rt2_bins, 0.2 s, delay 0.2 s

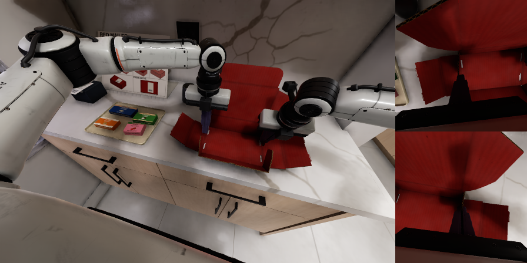R 519 -135 956, 36 2 -93, 4 -100 -1, 2. L 487 89 978, 0 0 -100, 4 -100 0, 0. Base. Head 16 48. Camera 145 22 1346, 65 19 -74, 28 -96 0

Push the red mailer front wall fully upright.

0 128 128 128 127 128 128 255 126 128 143 128 128 126 254 128 128 128 128 128
